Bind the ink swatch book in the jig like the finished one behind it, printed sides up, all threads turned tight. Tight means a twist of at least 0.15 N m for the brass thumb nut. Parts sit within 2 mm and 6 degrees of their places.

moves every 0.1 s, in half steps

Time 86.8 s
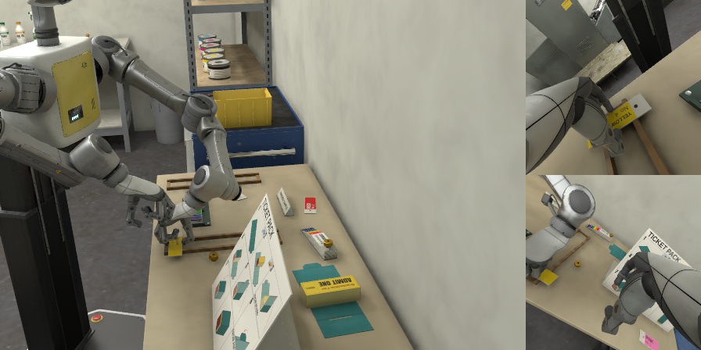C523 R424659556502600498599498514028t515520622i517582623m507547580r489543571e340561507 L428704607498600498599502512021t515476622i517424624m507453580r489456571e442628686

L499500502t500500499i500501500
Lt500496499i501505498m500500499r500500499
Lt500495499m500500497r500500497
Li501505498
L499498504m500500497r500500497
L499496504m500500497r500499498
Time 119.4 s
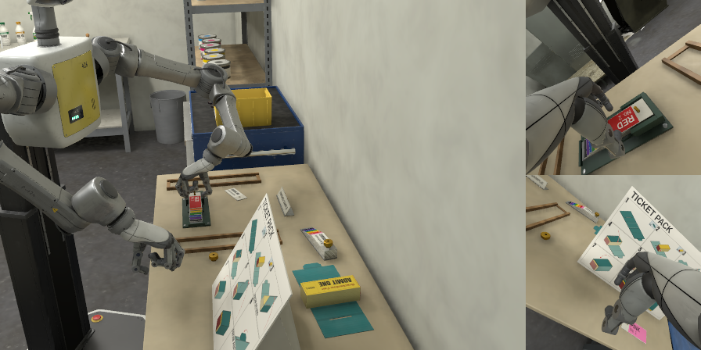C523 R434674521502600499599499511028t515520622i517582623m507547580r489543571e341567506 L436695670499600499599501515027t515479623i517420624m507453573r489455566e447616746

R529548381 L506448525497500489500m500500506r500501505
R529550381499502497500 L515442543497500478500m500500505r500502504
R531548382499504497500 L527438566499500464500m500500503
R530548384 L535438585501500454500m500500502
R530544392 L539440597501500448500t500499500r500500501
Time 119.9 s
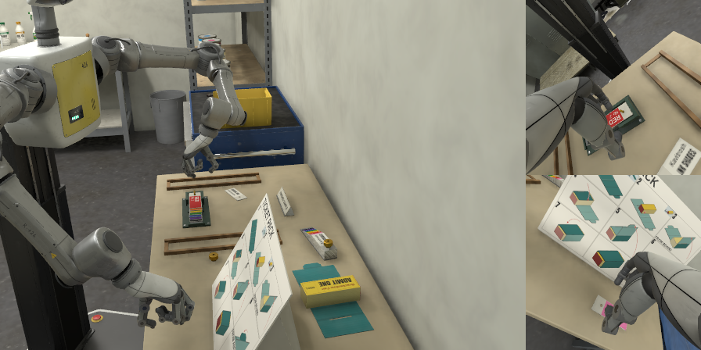C523 R441687493502600499599498510028t515520622i517582623m507547580r489543571e349582505 L443681682524597498596477515028t515480622i517419624m507453579r489457571e445599762

R525538405498502499500 L540442600499498445500
R519526430498504499500 L542442601499498445500
R513516456 L543442599501500446500
R504506480 L540444594503500448500
L535452584503498453500e437442557
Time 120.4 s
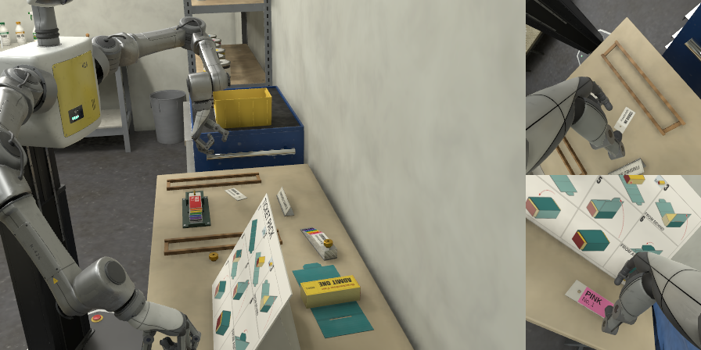C523 R446693476502600499600498508028t515520622i517582623m507547580r489543571e359593508 L456665707567574498573434515028t515480622i517419624m507453580r489457571e428579785

R499498502 L525464563501498465500
R499498502498500499500 L516478539501500477500
L508490520501500490500
hold
hold
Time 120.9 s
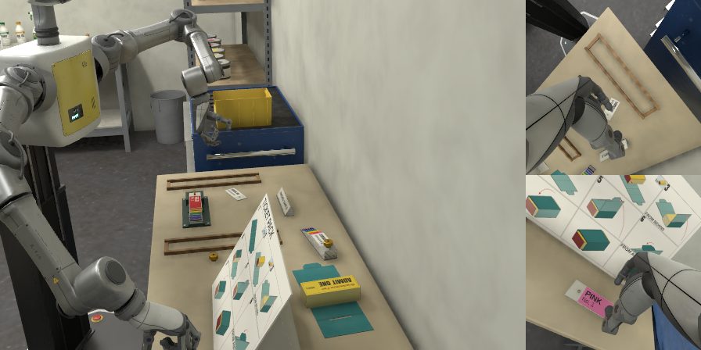C523 R446694476502600498600498508028t515520622i517582623m507547580r489543571e359593508 L461659717580560499560421515027t515480622i517419624m507453580r489457571e419573792

L497500501
hold
hold
L497500503
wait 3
R498508506
R496520507
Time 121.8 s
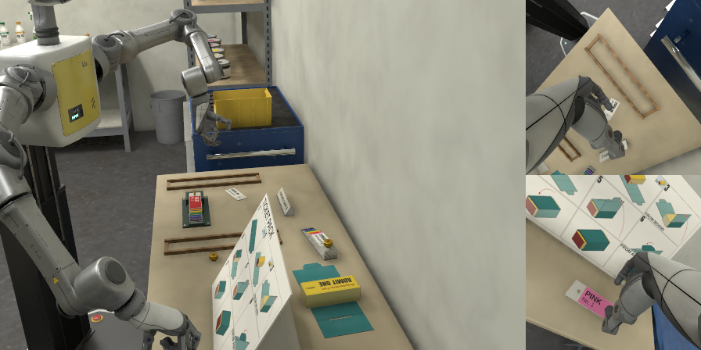C523 R446694476502600498600498508028t515520622i517582623m507547580r489543571e359593508 L460660717580560500560421515027t515480622i517419624m507453580r489457571e419573792

R495536509
R494544511
R497546509
R497538503
R497524503
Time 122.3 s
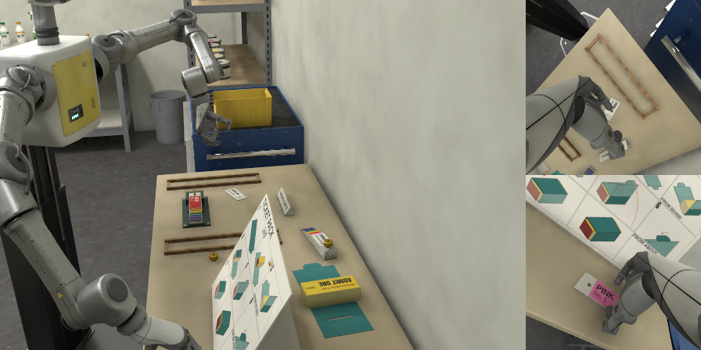C523 R445705478502600499600498509028t515520622i517582623m507547580r489543571e360602509 L460660717580560500560421515027t515480622i517419624m507453580r489457571e419573792

R497510501
hold
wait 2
R499500504t500501500i500499500
Rt501504500i500495500
R499502502
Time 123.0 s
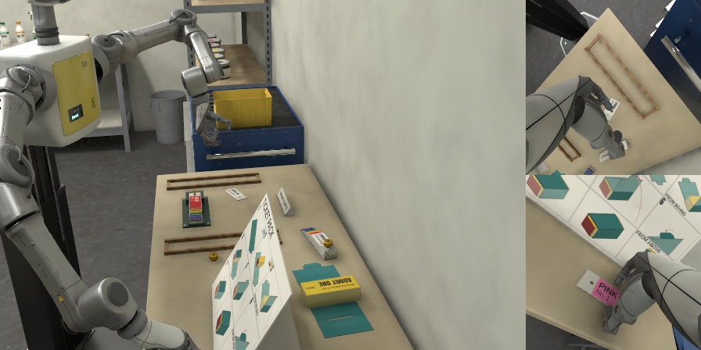C523 R445706478502600498600498508026t515521622i517580623m507547580r489543571e360604510 L460660717580560500560421515027t515480622i517419624m507453580r489457571e419573792

R497502501t500504500i500495500
R497502501t501504500i501496500
Ri501496501
Rt500504501
Rt500501500i500499500
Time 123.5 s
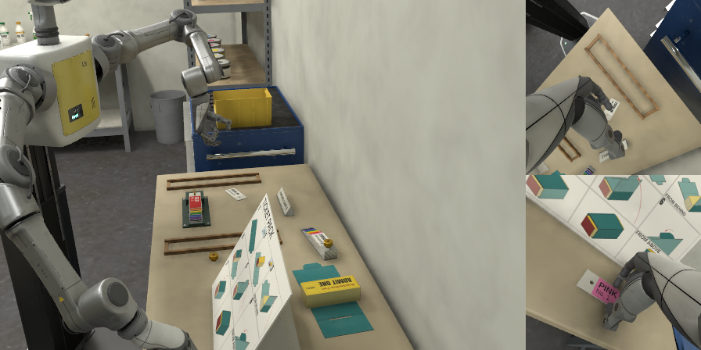C523 R445706478502600498600498508019t516525622i518575624m507547580r489543571e360604510 L460660717580560500560421515027t515480622i517419624m507453580r489457571e419573792

Rt500504499i500496498m500500498r500500499
R497500503t500504499m500500496r500500497
R497496503t500505499i500495499
R497488501500502500500t501506499m500500497r500500497
R497472501i501494499m500500497r500501498
R498454506t500507499i501493498m500500497r500501498
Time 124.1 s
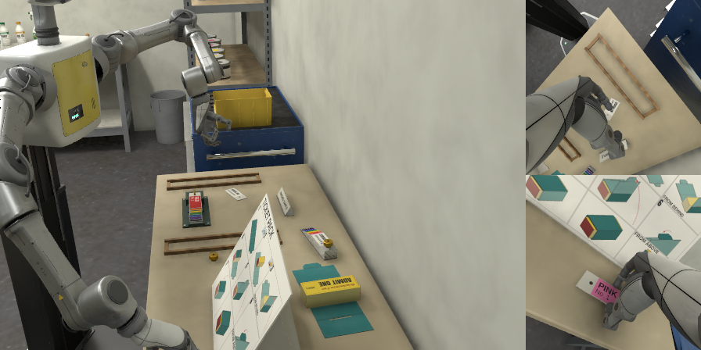C523 R445704478502600498600498508019t516526622i517575624m507548575r489544567e359601509 L460660717580560500560421515027t515480622i517419624m507453580r489457571e419573792

R498440518t500508498i501492497m500500497r500501498
R496434537t500509498i501491497m500500497r500501497
R497440565t501510498i502490497
R497452592502498501500t501511498i502489496m500500498r500501498
R497466615t501512498i502488496m500500498r500501498
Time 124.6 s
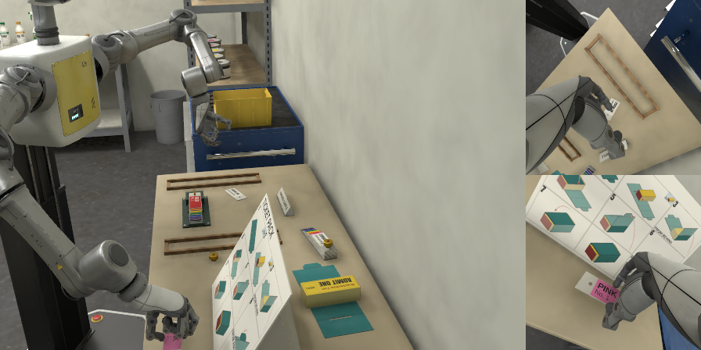C523 R445690490502600498600498508019t516526622i518574624m507548571r489545563e353586506 L460660717580560500560421515027t515480622i517419624m507453580r489457571e419573792

R496474625t501513497i502487495m500501498
R496482632502498501500t501513496m500501498r500500498
R497488630t501512497i502488496
R495496633503498499500t501511497i501489496m500500499r500500499
R498498632503498499500t501511497e524506504 Le503502497
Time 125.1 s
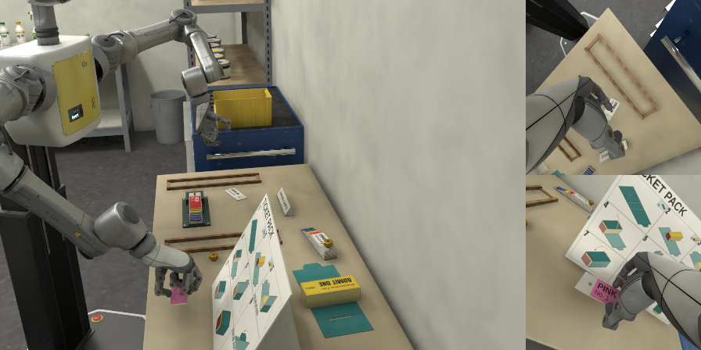C523 R444686523502600499600498509019t516526623i518574624m507549568r489546561e351581506 L460660717580560500560421515027t515480622i517419624m507453580r489457571e419573792

R496500632t501511497
R496498632502498501500t501511497
R496500632t501511497
R497498630502498501500t501510497e556524515
R496498632504498501500t501510497i502490496e567526520
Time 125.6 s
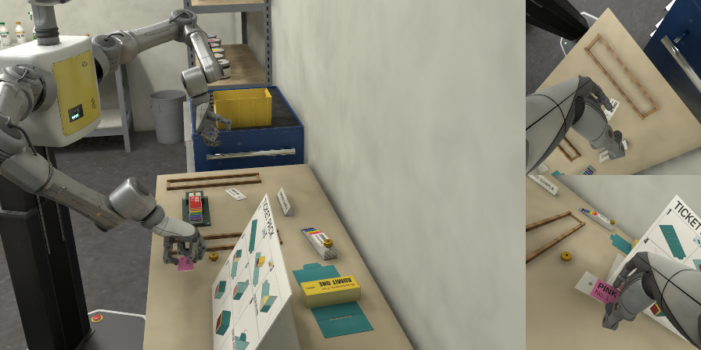C523 R444686554502600500600498510019t516526623i517574624m507548568r489546561e362586508 L460660717580560500560421515027t515480622i517419624m507453580r489457571e419573792

R496500632t501510497r500501499e573534527
R496500632502498501500t501511497e578540532
R497498630e582544540
R496498632e585548548
R496498632502498501500e590548560
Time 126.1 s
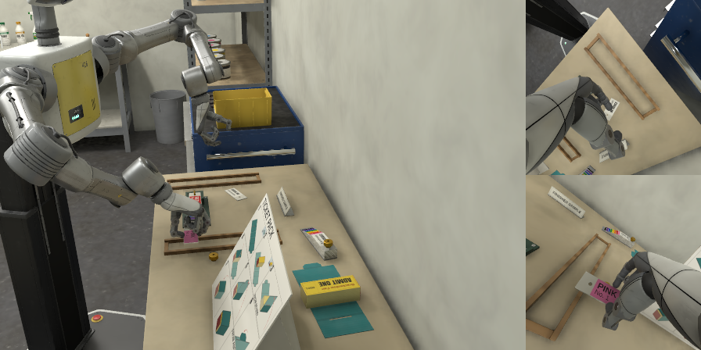C523 R443686588502600501599498511019t516526623i518574624m507548568r489547560e381596517 L460660717580560500560421515027t515480622i517419624m507453580r489457571e419573792

R495500629e588548565
R497500630501498498500e590546577
R497498630501498498500e587546586
R494498631e584544596
R495498629502498501500e575544603
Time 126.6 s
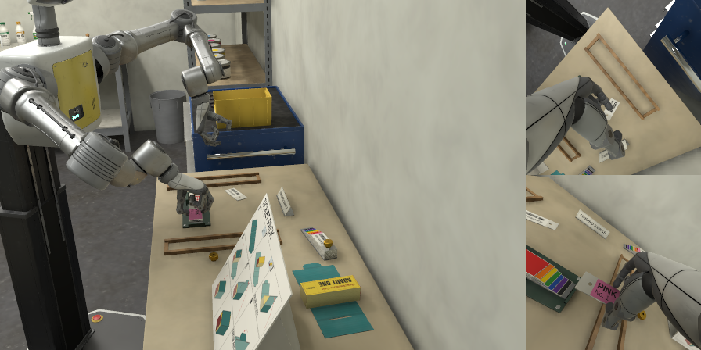C523 R442686626502600502599498512019t516526623i518574624m507548568r489547560e404608538 L460660717580560500560421515027t515480622i517419624m507453580r489457571e419573792

R497498630e568542607
R495498629e561538613
R495498627501498498500e552532615
R495498616503498499500e542526609
R495498602e529522596
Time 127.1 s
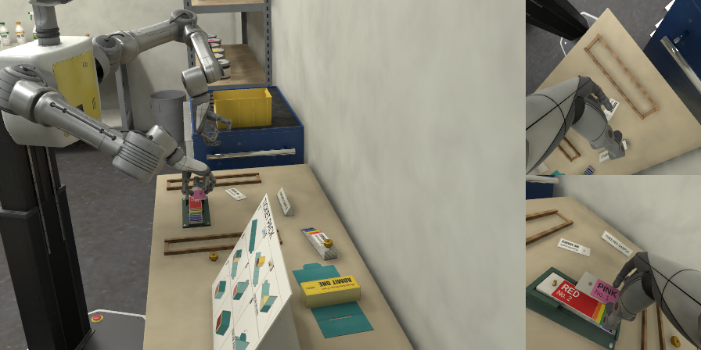C523 R442687659502600503599498513019t516526623i518574624m507548568r489547560e419617567 L461660717580560500560421515027t515480622i517419624m507453580r489457571e419573792

R496498575e518516571
R497496547
R496498520
hold
hold
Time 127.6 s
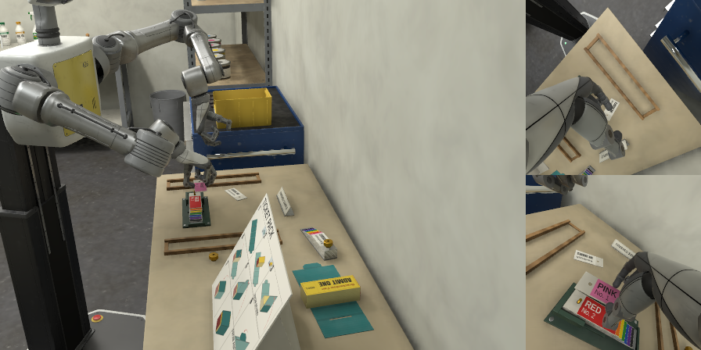C523 R441686671502600503599498514019t516526623i518574624m507548568r489547560e422620578 L460660717580560499560421515027t515480622i517419624m507453580r489457571e419573791

hold
hold
hold
R499500497
R499500496
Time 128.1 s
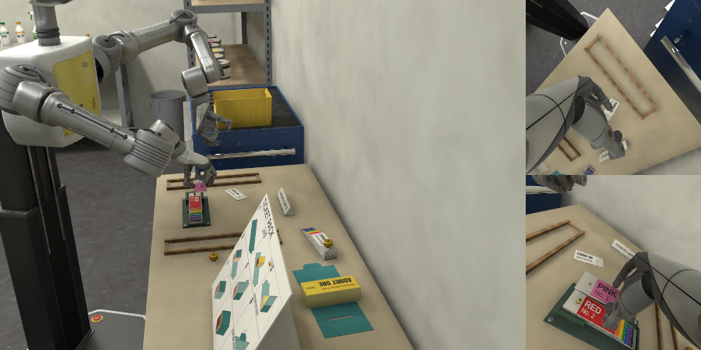C523 R441687671502600504599498514019t516526623i518574624m507548568r489547560e422620578 L460660717580560499560421515027t515480622i517419624m507453580r489457571e419573792

hold
hold
hold
R491506497
R482516496
R477524494502502501500
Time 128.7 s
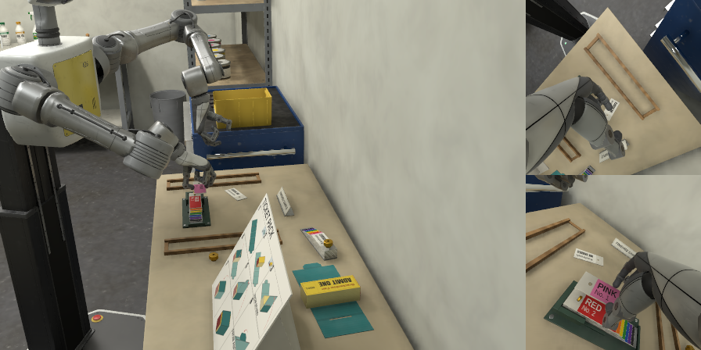C523 R440688670502600504599498514019t516526623i518574624m507548568r489547560e421621577 L460660717580560499560421515027t515480622i517419624m507453580r489457571e419573792

R475528494
R481522494
R489516496500502500500e497508503
R494510498
R496508499
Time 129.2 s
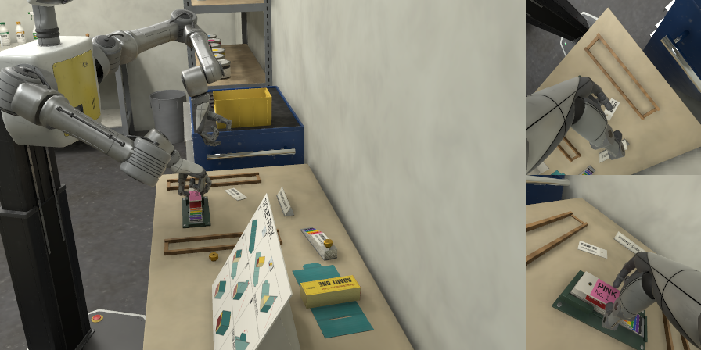C523 R436694669501600504599498512019t516526623i518574624m507548568r489547560e419626577 L460660717580560499560421515027t515480622i517419624m507453580r489457571e419573792

R498506499
hold
R496500499
hold
hold
hold
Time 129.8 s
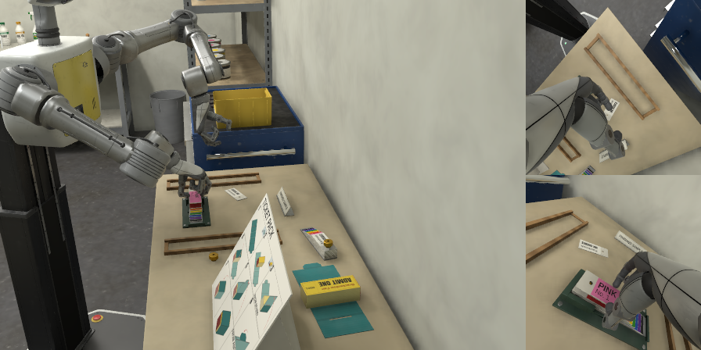C523 R436695669501600504599498512019t516526623i518574624m507548568r489547560e418626577 L460660717580560499560421515027t515480622i517419624m507453580r489457571e419573792

R498496499498500499500
R498494499496500499500
R497494501494500498500
R497494501494498500500
R498498499
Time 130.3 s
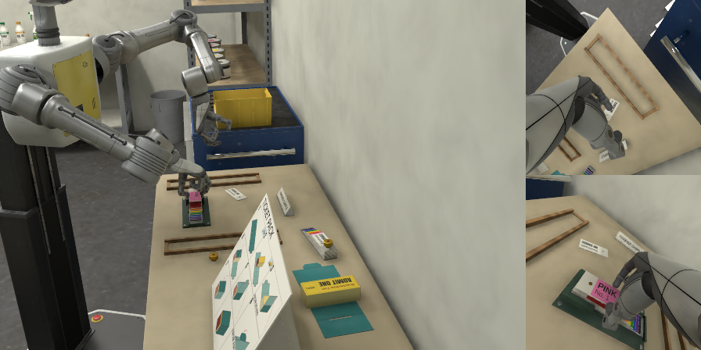C523 R436694670502600500599498513019t516526623i518574624m507548568r489547560e419626579 L460660717580560499560421515027t515480622i517419624m507453580r489457571e419573792

R499500497498500499500
R497504497
R498502499
R498502499
hold
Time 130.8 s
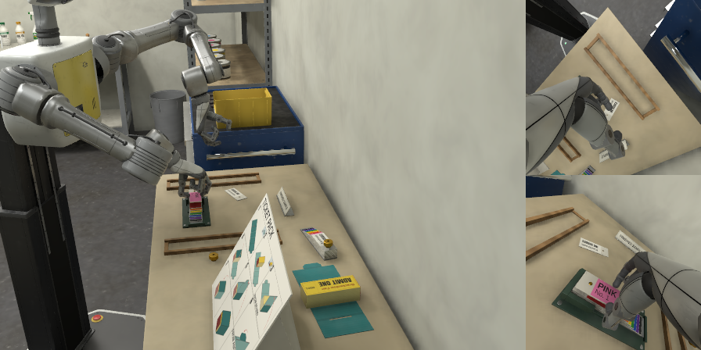C523 R436695669502600500599498512019t516526623i518574624m507548568r489547560e419626580 L460660717580560499560421515027t515480622i517419624m507453580r489457571e419573791

hold
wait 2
R496502499
R496506499
R496508499498500499500
R498508499494500498500
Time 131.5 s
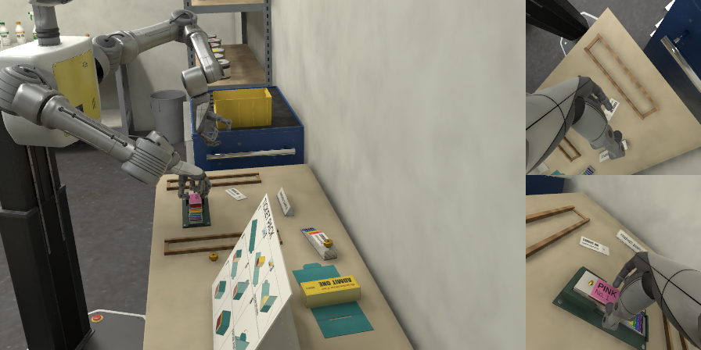C523 R436697669502600499599498512019t516526623i518574624m507548568r489547560e419627580 L460660717580560499560421515027t515480622i517419624m507453580r489457571e419573792

R498506499490500499500
R497504501490500499500
R497502501492500499500e508494520
R496502499494500498500e506494513
hold
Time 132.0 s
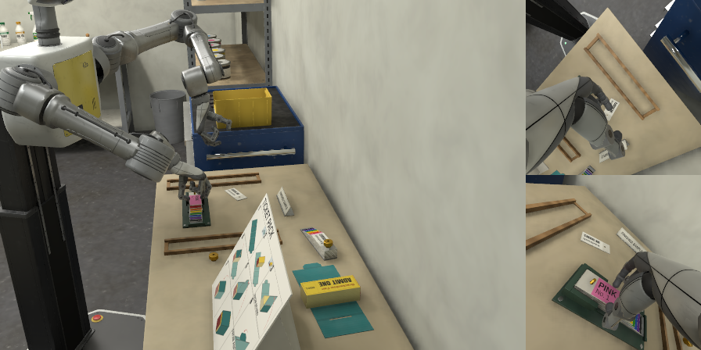C523 R436698669503600492599498513019t516526623i518574624m507548568r489547560e420626584 L460660717580560499560421515027t515480622i517419624m507453580r489457571e419573792

L497498497
R498498499
Rt502509498i501492498 L496498499500502500500
Rt501503499i500497499 L498502499499508502500
R498500499t500499500i500501500 L499506497500518506500
